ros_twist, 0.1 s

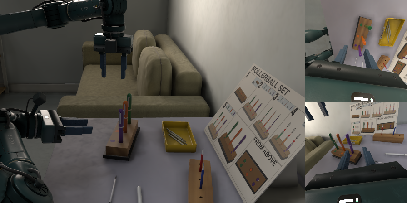R 400 -7 138, 96 19 -19, 20 -98 2, 40. L 497 125 244, 0 1 -100, 94 -34 0, 50. Base. Camera 373 -798 548, 24 89 -39, 97 -25 5

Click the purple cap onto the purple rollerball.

right_twist: {linear: {x: 0.000, y: 0.000, z: 0.000}, angular: {x: 0.00, y: 0.00, z: 0.00}}
right_gripper: {position: 0.040}
left_twist: {linear: {x: 0.000, y: 0.000, z: 0.000}, angular: {x: 0.00, y: 0.00, z: 0.00}}
left_gripper: {position: 0.050}
cmd_vel: {linear: {x: 0.000, y: 0.000}, angular: {z: 0.00}}
